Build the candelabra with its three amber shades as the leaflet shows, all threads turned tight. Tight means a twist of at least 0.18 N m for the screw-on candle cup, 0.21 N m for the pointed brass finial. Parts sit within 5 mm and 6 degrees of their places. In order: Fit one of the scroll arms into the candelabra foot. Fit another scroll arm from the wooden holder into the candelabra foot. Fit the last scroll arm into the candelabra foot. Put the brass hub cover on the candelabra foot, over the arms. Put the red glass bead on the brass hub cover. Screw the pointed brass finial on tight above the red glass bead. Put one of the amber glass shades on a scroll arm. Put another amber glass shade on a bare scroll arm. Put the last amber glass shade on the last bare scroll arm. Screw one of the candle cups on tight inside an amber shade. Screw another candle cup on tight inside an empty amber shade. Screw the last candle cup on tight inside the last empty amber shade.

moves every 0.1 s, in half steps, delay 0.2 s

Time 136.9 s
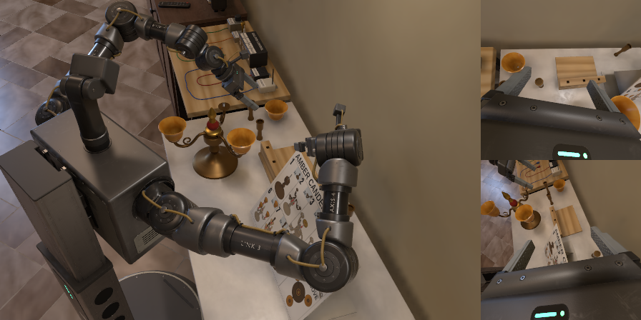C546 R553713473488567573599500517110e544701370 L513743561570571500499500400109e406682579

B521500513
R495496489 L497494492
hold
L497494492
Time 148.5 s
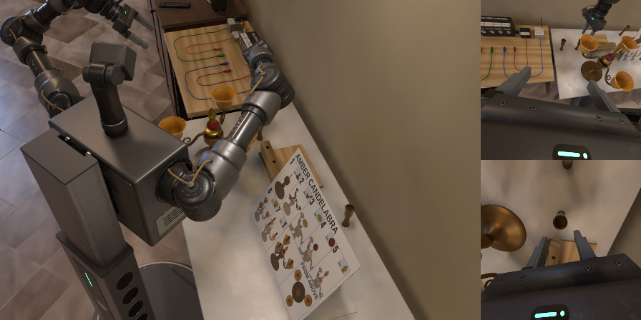C546 R519776570498600502581501559049e519695507 L419714607574567498497501400110e317697585

hold
R502500500
hold
hold
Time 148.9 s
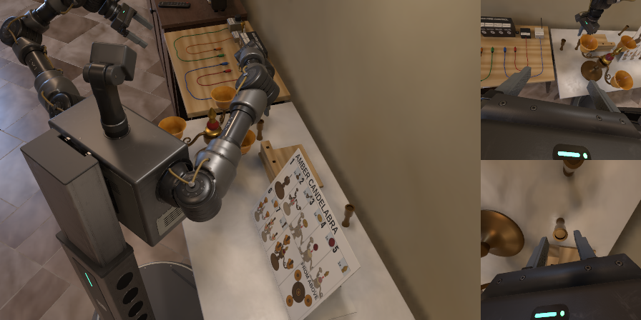C546 R517780573500600500580500560049e511698512 L418713607575567498497501400110e317697585

R500512498 L500500500
R500524498
R500538498
R500540498
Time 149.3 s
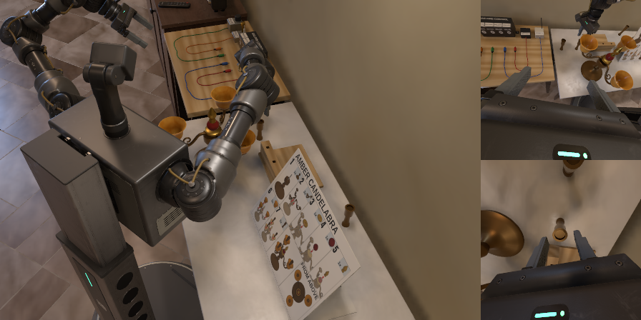C546 R517780573500600500580500560049e512699512 L418713607575567498497501400110e317697585

R500538498
R500530498500500500460
R500518500500500500460
R500508500500500500460
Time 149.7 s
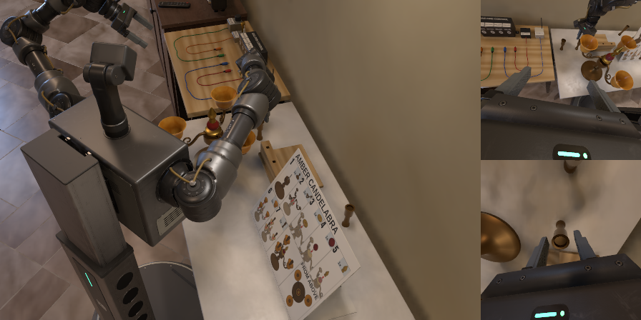C546 R517787573500600500580500560049e513703512 L418713607574567498497501400110e317697585

R500502500500500500460
hold
hold
hold
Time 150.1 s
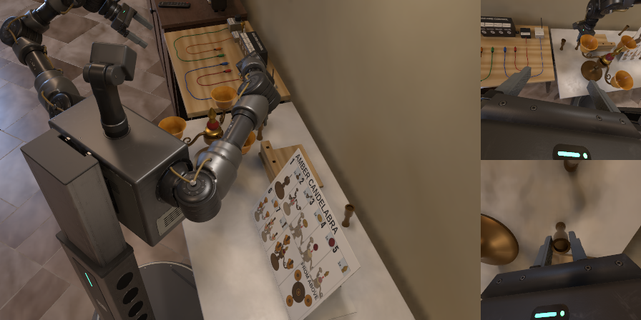C546 R517790573500600500580500560031e513705513 L418713607575567498497501400110e317697585

hold
R500482498
R498462496500498500500
R496436483500492500500
R489420467500482500500
R487406452500474500500e537406451
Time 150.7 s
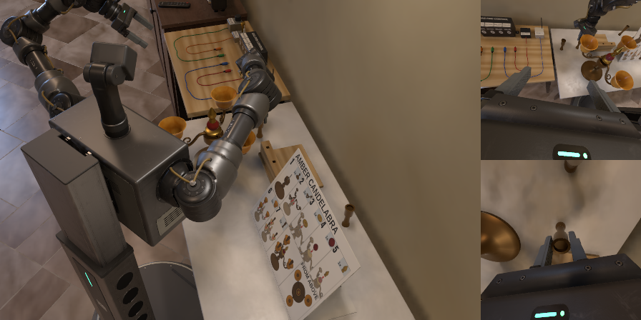C546 R517786572500600500579500561031e513702512 L418713608574567498497501400110e317697585

R482402442500468500500e534400445
R480402438500466500500e528406442
R480400438500464500500e522412440
R480402438498464502500e506406438
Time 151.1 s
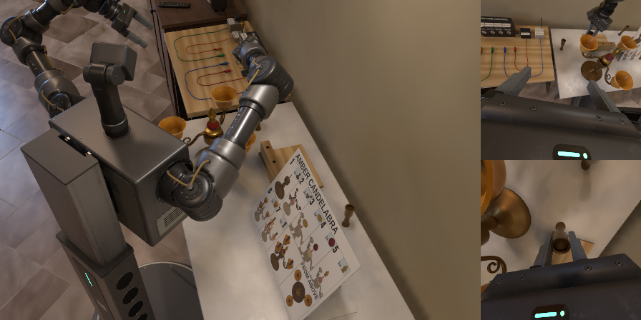C546 R514767563501600500566499575031e520686503 L418713607574567498497501400110e317697585

R480402438498464502500e498408438
R480402436498464500500e496416435
R478406436500464500500e496428435
R478420436498464502500
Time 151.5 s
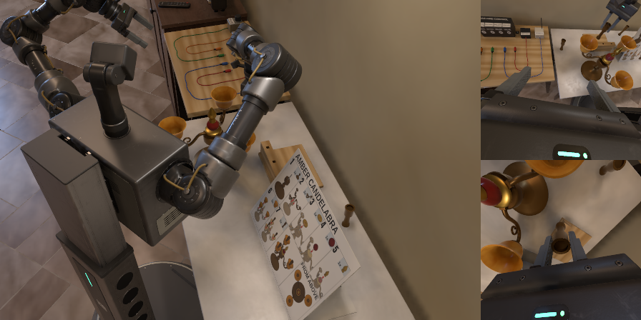C546 R510748550500600500546499589031e522667491 L418713607574567498497501400110e317697585

R480434436498464502500
R480452434498462500500
R479468432500460500500
R477476429500460500500
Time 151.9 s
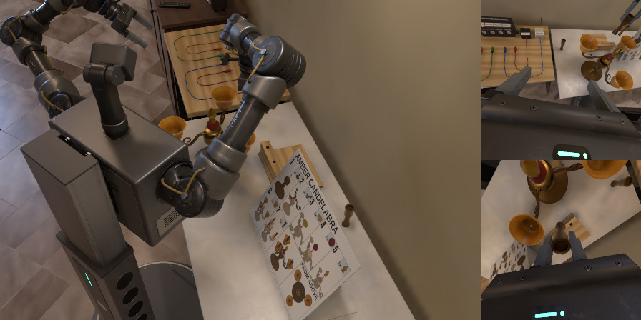C546 R506732537500600500522500598031e522654478 L418713607575567498497501400110e317697585

R477478429500460502500
R478484434498462502500
R482494442498468500500
R488510463498478500500
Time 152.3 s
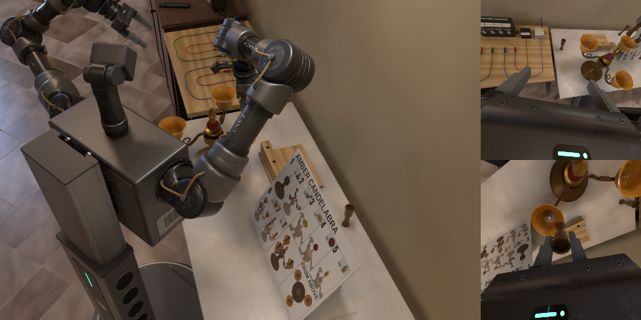C546 R501728523500600501494499600031e525649466 L418713607575567498497501400110e317697585

R494526481
R498526496500496502500
R500520500
R500508500500500500500
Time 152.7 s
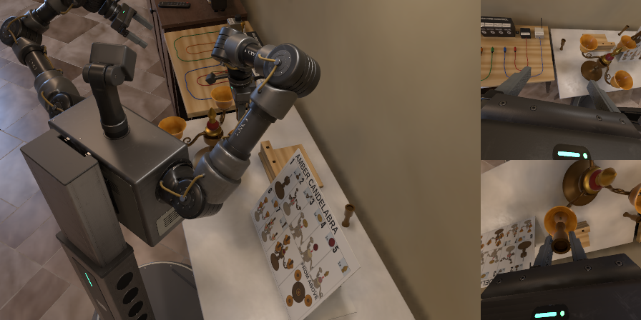C546 R499731516500600500481500598031e528648461 L418713607575567498497501400110e317697585

hold
hold
hold
hold
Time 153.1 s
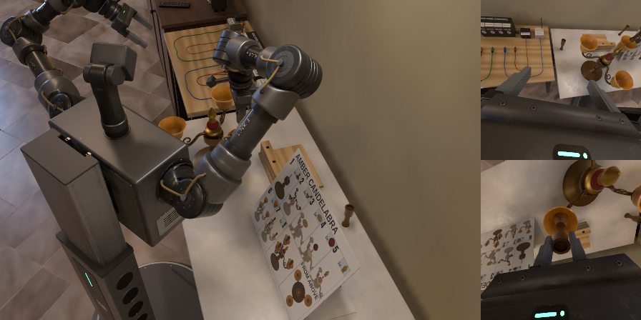C546 R499732516500600500481500598031e529650462 L418713607575567498497501400110e317697585

R502514500
R502532498502500502500
R500548498e517522514
R500554500e514522518
R500548500
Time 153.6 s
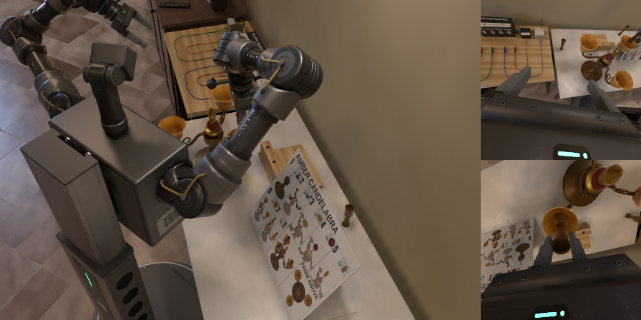C546 R499735516500600500481500598031e531651462 L418713607575567498497501400110e317697585

R500536498
R500522498
R500514500
R500506500
